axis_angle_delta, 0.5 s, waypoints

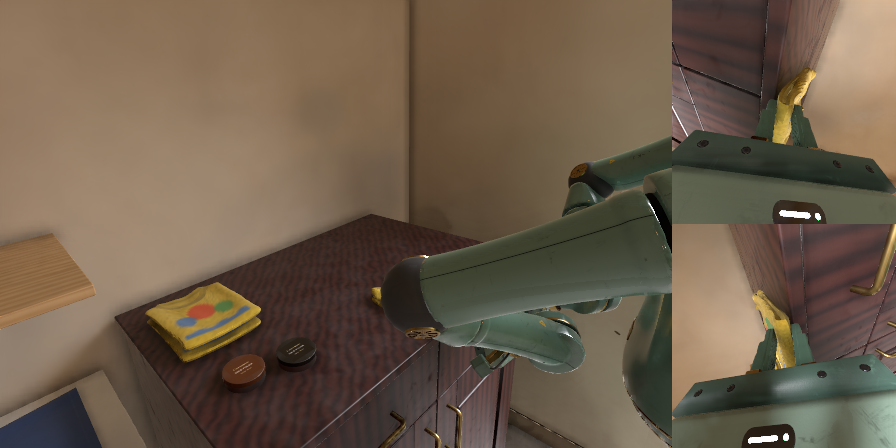R 423 -72 19, 93 13 -35, -34 -5 -94, 22. L 424 71 19, 93 -13 -35, 34 -4 94, 22. Base. Camera 89 660 487, 69 -63 -35, -69 -72 -6

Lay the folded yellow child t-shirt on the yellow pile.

right position: -0.1 0.0 0.0; rotation: 0.88 0.38 0.28 0.3; gripper: 1.5
left position: 0.0 0.0 0.0; rotation: 0.93 0.36 -0.13 0.3; gripper: 1.6
base: 0.0 0.0 0.0
